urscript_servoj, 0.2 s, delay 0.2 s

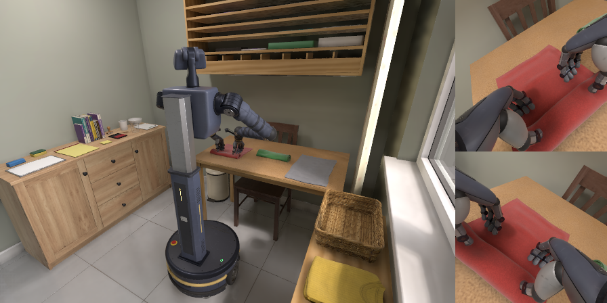R joints 43 32 -77 97 30 -58 71, 485 -51 73, -20 23 -95, 98 9 -18, 40, tips 15 19 124, 21 75 125, 4 74 126, -13 74 122, -28 76 109. L joints 71 34 -113 94 44 -35 77, 496 82 72, -24 -19 -95, -95 26 19, 40, tips 15 -19 124, 21 -74 125, 4 -74 125, -13 -74 122, -28 -77 109. Torso joints 762. Base. Camera -1065 -738 788, 83 40 -39, 42 -91 -3
servoj([0.7462, 0.5602, -1.3382, 1.6897, 0.5255, -1.0126, 1.2322]) # right
rq_move(148) # right
set_thumb([0.015, 0.019, 0.124]) # right
set_index([0.021, 0.075, 0.125]) # right
set_middle([0.004, 0.074, 0.126]) # right
set_ring([-0.013, 0.074, 0.122]) # right
set_little([-0.028, 0.076, 0.109]) # right
servoj([1.2377, 0.5980, -1.9774, 1.6376, 0.7642, -0.6160, 1.3522]) # left
rq_move(149) # left
set_thumb([0.015, -0.019, 0.124]) # left
set_index([0.021, -0.074, 0.125]) # left
set_middle([0.004, -0.074, 0.125]) # left
set_ring([-0.013, -0.074, 0.122]) # left
set_little([-0.028, -0.077, 0.109]) # left
set_torso([0.762])
set_base([0.000, 0.000, 0.0000])

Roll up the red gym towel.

servoj([0.7281, 0.5869, -1.3516, 1.7799, 0.3589, -1.0252, 1.3184]) # right
set_middle([0.004, 0.075, 0.126]) # right
servoj([1.1791, 0.6560, -1.9035, 1.7418, 0.5084, -0.6834, 1.4753]) # left
rq_move(147) # left
set_index([0.021, -0.075, 0.125]) # left
set_ring([-0.013, -0.075, 0.123]) # left
set_base([0.000, 0.000, -0.0003])
